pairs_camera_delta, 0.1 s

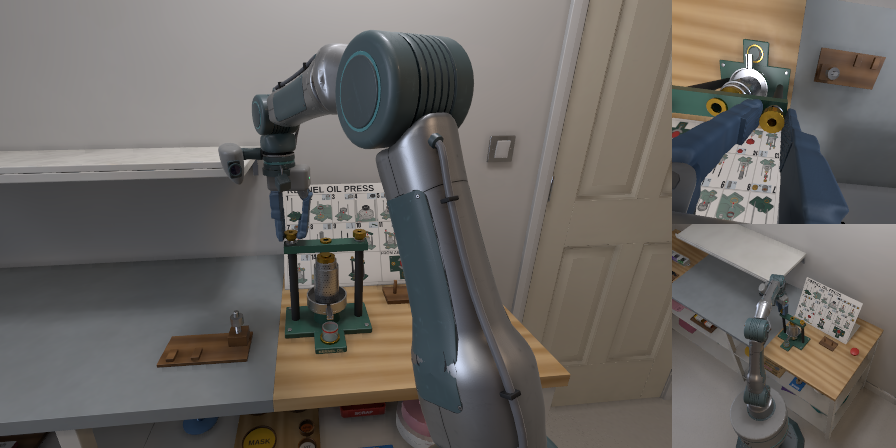R -112 22 760, 2 93 35, -100 -1 7, 28. Base. Camera 515, -1 -94 -35

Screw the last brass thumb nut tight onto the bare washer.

position x=-1 y=-3 z=+0 rotation rx=+0.5 ry=-0.2 rz=+0.3 grip=-10 | base forward=+0 left=+0 turn_left=+0.0
